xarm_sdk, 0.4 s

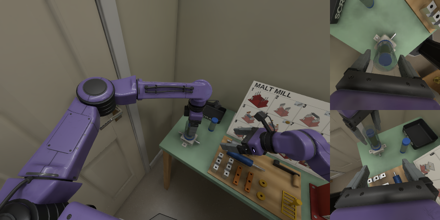R 486 -151 155, 37 60 -71, 85 -53 0, 94. L 537 12 117, 0 1 -100, -98 -19 0, 78. Base. Camera 128 23 624, 67 20 -72, 28 -96 0
right.set_servo_cartesian([486.2, -150.9, 154.6, 179.8, -45.0, 58.3])
right.set_gripper_position(850)
left.set_servo_cartesian([536.6, 12.3, 116.9, 179.9, 0.4, -79.3])
left.set_gripper_position(705)
base.move(0.0, 0.0, 0.0)

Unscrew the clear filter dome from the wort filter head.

right.set_servo_cartesian([485.8, -150.9, 154.9, 179.8, -45.0, 58.3])
left.set_servo_cartesian([536.9, 12.6, 100.8, 180.0, 0.4, -79.9])
base.move(-0.2, 0.0, 0.0)
